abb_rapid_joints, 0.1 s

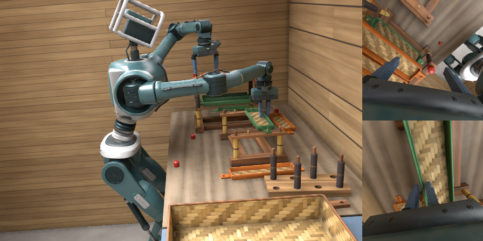R joints 94 6 -92 52 -86 91 -48, 583 -43 948, 0 0 -100, -100 -6 0, 18. L joints 139 47 -107 115 128 -95 5, 342 181 1124, 0 1 -100, -87 -50 0, 110. Torso joints 353. Base. Camera 272 -1648 1478, -4 95 -31, 100 1 -8
T_ROB_R: MoveAbsJ [94.0,6.4,-92.2,52.2,-85.6,91.1,-47.9], vmax, fine, tool0;
T_ROB_R: g_MoveTo 17.9;
T_ROB_L: MoveAbsJ [139.3,46.8,-107.3,115.2,127.9,-95.2,4.8], vmax, fine, tool0;
T_ROB_L: g_MoveTo 110.0;
Set_torso [353.1];
Set_base [0.0,0.0,0.0];

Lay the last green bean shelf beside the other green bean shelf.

T_ROB_R: MoveAbsJ [94.5,6.4,-92.0,52.2,-85.4,91.7,-47.8], vmax, fine, tool0;
T_ROB_L: MoveAbsJ [140.1,47.5,-107.1,114.4,128.4,-96.6,5.8], vmax, fine, tool0;
T_ROB_L: g_MoveTo 70.0;
Set_base [0.0,-0.1,0.0];
